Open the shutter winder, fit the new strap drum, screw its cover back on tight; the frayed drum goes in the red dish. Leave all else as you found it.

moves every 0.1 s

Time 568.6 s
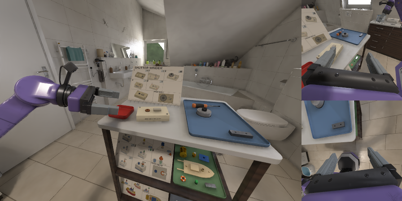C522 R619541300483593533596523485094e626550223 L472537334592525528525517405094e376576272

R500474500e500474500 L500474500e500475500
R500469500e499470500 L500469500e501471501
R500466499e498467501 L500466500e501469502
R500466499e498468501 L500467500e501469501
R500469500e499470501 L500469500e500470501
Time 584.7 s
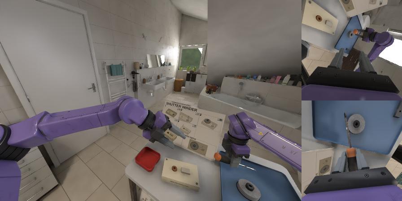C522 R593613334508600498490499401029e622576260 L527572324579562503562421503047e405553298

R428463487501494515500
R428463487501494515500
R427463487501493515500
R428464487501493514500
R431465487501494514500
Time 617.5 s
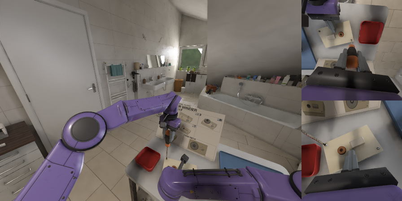C522 R537637335534573559586501449000e597575284 L524600358500600501422499562029e458546306

L500503503499497500500
L500503502
hold
hold
L500499502500505500500
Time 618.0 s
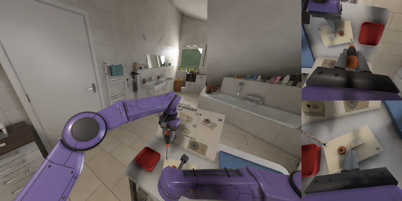C522 R537637335535573559586501449000e597575284 L524600358500600500420500560029e458546306

L500496502500513500500
L500496502500534500500
L501497502500555500500
L502500501500571501500
L503501501500577501500
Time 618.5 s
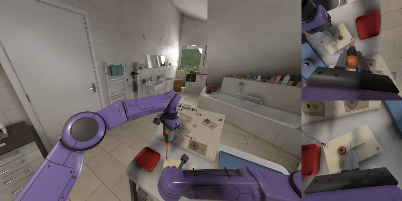C522 R537637335535573559586500449000e597575284 L524599358500600500450500586029e458546306

L503501501500579501500e503501500
L501501501500580500500
L501500502499580500500
L501500502499580500500
L501501501500580500500
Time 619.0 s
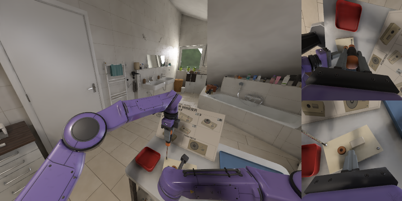C522 R537637335535573559586500449000e597575284 L524599357500600500555500584029e459547306

L501501500500580500500
L500502500500580500500
L499501500500580500500
L499501500500580500500
L499501500500580500500
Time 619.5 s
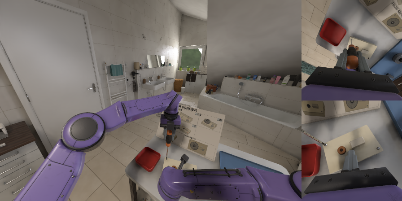C522 R537637335535573559586500449000e597575284 L524599357500600501597500476029e457548307

L499501503499580500500
L499501503499580500500
L499501503499580500500
L499501502500579500500
L499501502500579500500
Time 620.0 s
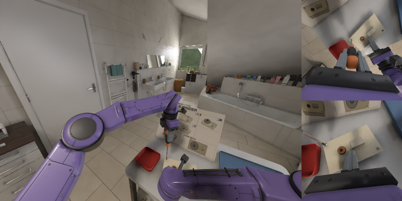C522 R537637335534573559586500449000e597575284 L524599357500600500531500405029e456549308

L499501502500578500500
L499502502500570500500
L500503502500557500500
L500505502500537500500e501499500
L500507503499515500500
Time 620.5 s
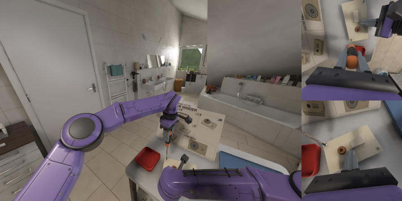C522 R537637335535573559586500449000e597575284 L523599357500600501435501424029e455549308

L500506503499482500500
L502505502499454501500
L502503501499433501500
L502503500500425501500
L501503500500422500500
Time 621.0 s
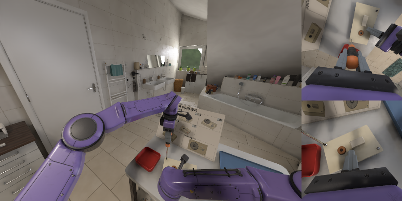C522 R537637335534573559586501449000e597575284 L524600357500600500485500401029e456549308

L502503501500421500500
L502503502499421500500
L502503502499421500500
L502503503499422500500
L502503502500422500500e503497498
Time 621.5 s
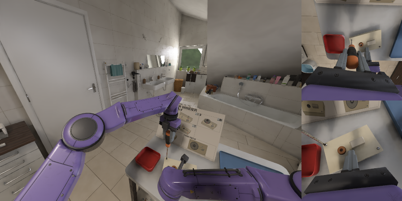C522 R537637335535573559586501449000e597575284 L524600357500600500574500433029e457549308

L502503502500422500500
L501503502500421500500
L501503504499421500500
L501503504499421500500
L501503504499421500500
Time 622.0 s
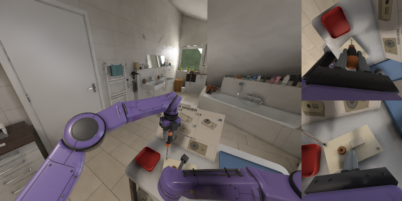C522 R537637335535573559586501449000e597575284 L525600357500600500589500545029e458548307

L500503503500421500500
L500503503500422500500
L500503503500422500500e502497497
L499503504499422500500
L499503504499421500500
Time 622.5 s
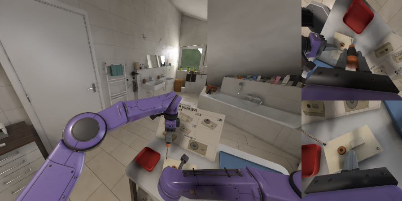C522 R537637335535573559586500449000e597575284 L524600358500600501500499600029e458547306

L498503503499421500500
L499503501500425500500
L500503502500446501500
L501503502500470501500
L501503502
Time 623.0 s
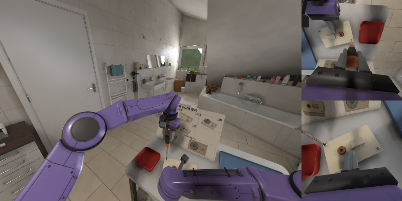C522 R537637335535573559586501449000e597575284 L524600358500600500422500563029e459546306

hold
L500503502500499500500
L500503502
hold
hold
L500499503499505500500
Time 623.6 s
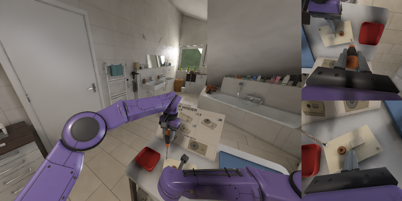C522 R537637335534573559586501449000e597575284 L524600358500600501420499561029e459546306

L500496503499513500500
L500496503499534500500
L501497502500555500500
L502499502500571500500
L502500502500577500500
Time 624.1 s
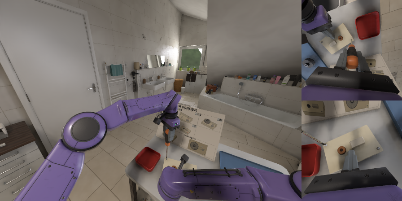C522 R537637335534573559586500449000e597575284 L524599358500600500460500591029e459547306

L502501502500579500500
L501501501500580500500
L501501500500580500500
L501501500500580500500
L501501500500580500500e500499500
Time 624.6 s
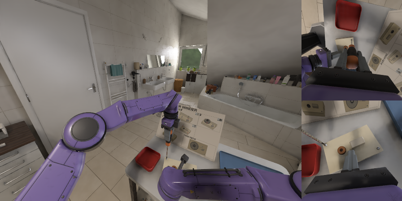C522 R537637335534573559586500449000e597575284 L524598357500600500564500577029e458548307

L501501501500580500500
L500501501500580500500
L500501501500580500500
L499501501500580500500
L499501501500580500500
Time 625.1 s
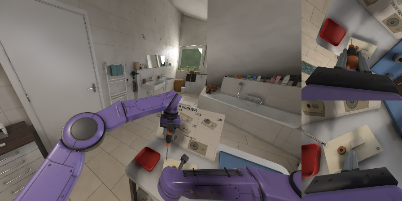C522 R537637335534573559586500449000e597575284 L524598357500600500597500475029e457548307

L499501501500580500500
L499502501500580500500
L499501502500580500500
L499501502500580500500
L500501502500579501500
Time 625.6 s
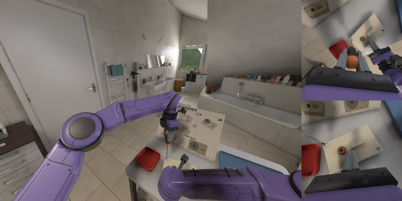C522 R537637335534573559586500449000e597575284 L524598357500600501520500402029e456548308

L500501502500578501500
L501502504499569501500
L499502504499557500500
L500505503499537500500
L500507502500515500500
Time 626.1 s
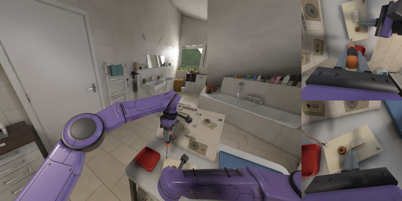C522 R537637335534573559586501449000e597575284 L523599357500600500434500424029e456549308

L500507501500483500500
L501505501500453500500e500498499
L501503501499433500500e502497498
L501503501499425500500
L501503501499422500500
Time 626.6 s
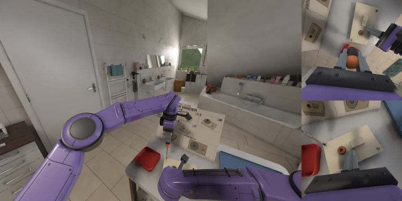C522 R537637335534573559586501449000e597575284 L524600357500600501484501401029e456549308

L501503502499422500500
L502503502499421500500
L503503503499421501500
L503503501500421501500
L503503502500421501500
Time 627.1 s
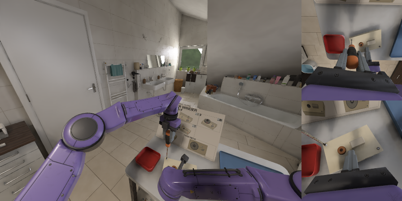C522 R537637335534573559586501449000e597575284 L524600357500600500581500441029e457549308

L502503502500421500500
L500503504499421499500
L500503504499422499500
L501503505499422500500e503499497
L501503503500422500500e504497497
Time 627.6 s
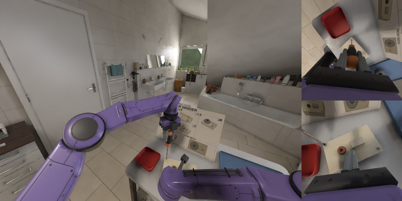C522 R537637335535573559586500449000e597575284 L524600357500600500590500545029e457548308

L502503503500421501500
L500503503500421500500
L500503503500421500500
L500503503500421500500
L498503504499421500500
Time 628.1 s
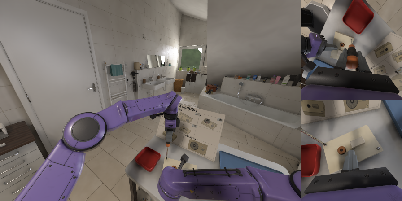C522 R537637335534573559586501449000e597575284 L524600358500600501501499600029e458547306

L498503504499421500500
L499503502500425500500
L499503502500446500500
L501503501500470501500
hold
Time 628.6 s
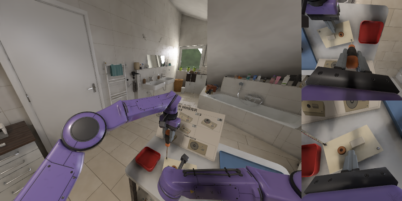C522 R537637335534573559586501449000e597575284 L524600358500600501424500565029e458546306

hold
hold
hold
L500498502
L500494503499502500500
L502492503499512500500
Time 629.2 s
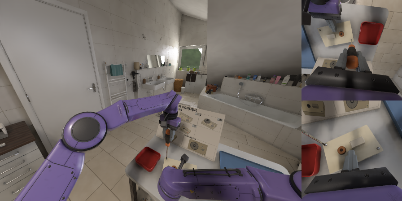C522 R537637335534573559586500449000e597575284 L524598358500600500422500562029e459546306

L505492502500526500500
L509494501500545500500
L513495500500559500500
L515495498500568500500
L516495497500571500500
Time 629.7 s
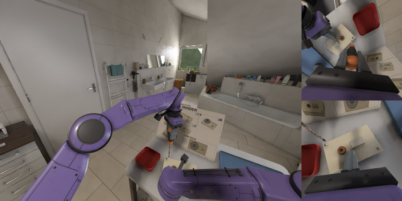C522 R537637335534573559586500449000e597575284 L527596357500600500470500595029e462547305

L516495495500572500500
L517495494500572500500
L518497491500573500500
L518497490500573500500
L518498488500573500500e513498495
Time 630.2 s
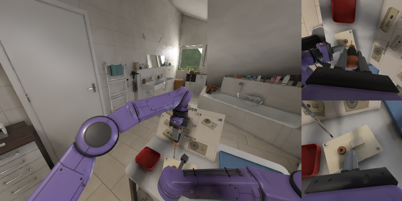C522 R537637335534573559586501449000e597575284 L535594353500600501573500569029e467548304

L518498487500572500500
L518499486500572500500
L518500484500573500500
L517500484500573500500
L517500485499573500500
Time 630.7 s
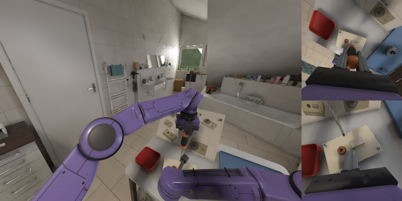C522 R537637335534573559586501449000e597575284 L541593347500600501599500484029e471548302

L517501485499573500500
L516501485499573500500
L516502482500573500500
L515503482500573500500
L515503482500572500500
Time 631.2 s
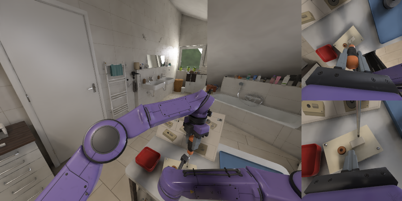C522 R537637335534573559586501449000e597575284 L548593339500600500528500404029e475548301

L513503483500572500500
L512504483500573500500
L511504485499573500500
L510505485499573500500
L508506486499572500500
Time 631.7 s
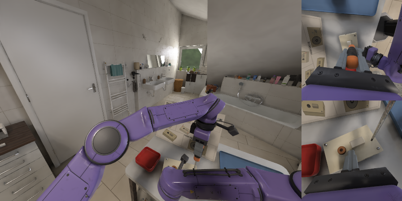C522 R537637335534573559586501449000e597575284 L553595332500600500433500426029e476549300

L507506485500572500500e501496498
L506506486500569500500
L505505489500558500500
L505505493499545501500
L502503498499527500500
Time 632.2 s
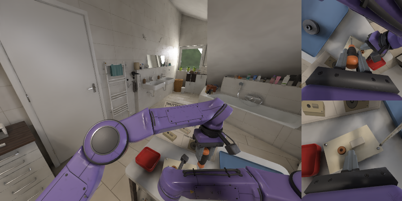C522 R537637335534573559586501449000e597575284 L555596326500600500400500501029e476548299

hold
L500501501500504500500
hold
hold
hold
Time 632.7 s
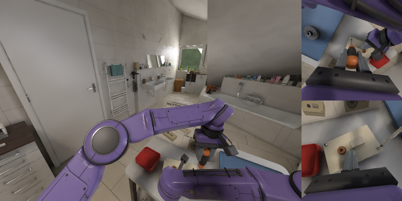C522 R537637335534573559586501449000e597575284 L555597326500600500400500508029e476548299

hold
hold
hold
L501501504
L501502504
L501502504
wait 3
L500503502500509500500
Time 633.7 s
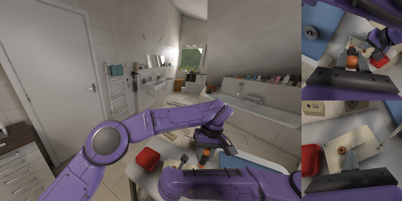C522 R537637335534573559586501449000e597575284 L555597327500600500400500508029e477548299

L500506501500518500500
L500509501500525500500
L500511501500526500500
L500511502500519500500
L500511502500507500500
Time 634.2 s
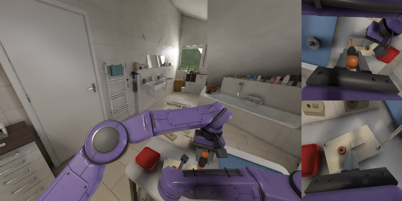C522 R537637335534573559586501449000e597575284 L555600326500600501406500535029e476549301

L500508503499480500500
L501505502500453501500
L501504502500432501500
L501504501500423501500
L500504501500421500500
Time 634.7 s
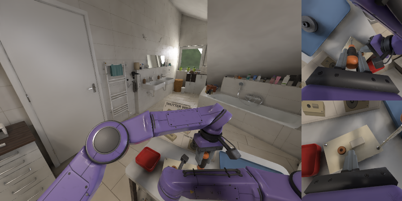C522 R537637335534573559586501449000e597575284 L555601326500600500402500478029e476550301

L500504501500421500500
L501504501500421500500e500497498
L501504500500421500500e501497497
L502504501500421500500e502497496
L502504501500421500500e502498497
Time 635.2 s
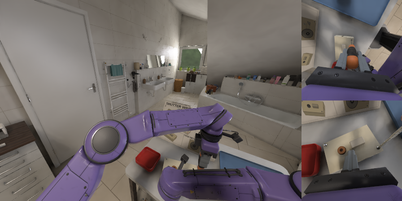C522 R537637335534573559586501449000e597575284 L555601326500600501475501403029e476549300

L502504502499421500500
L503504501500420500500
L503504502500420500500
L503504502500420500500
L503504503500421500500
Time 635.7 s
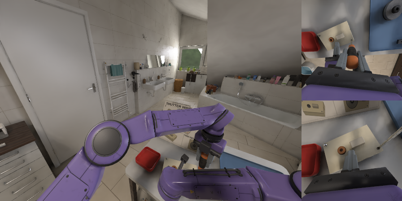C522 R537637335534573559586501449000e597575284 L556601326500600501575501434029e477548299

L502504503500421499500
L501504504500421499500
L501504504500421499500e501496497
L502504504500421500500
L502504504500421500500
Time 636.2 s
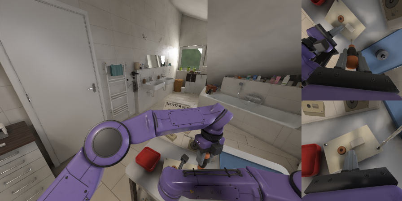C522 R537637335535573559586500449000e597575284 L556601326500600500593500537029e478547298

L501504504500421500500
L501504505500420500500
L501504505500420500500
L500504504500420500500
L500504503501421500500
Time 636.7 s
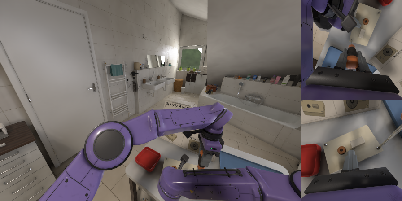C522 R537637335534573559586501449000e597575284 L556601327500600500509500600029e479546297

L500504503501425500500
L500504504500445500500
L500504503500469500500
hold
hold
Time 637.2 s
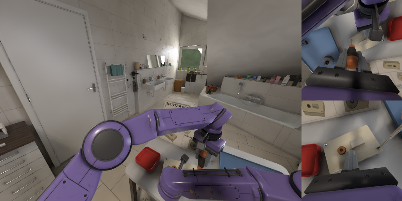C522 R537637335534573559586501449000e597575284 L556601327500600500443500582029e478545296

hold
hold
L500501503500504500500
L501498503500513500500
L501497503500534500500e502499498
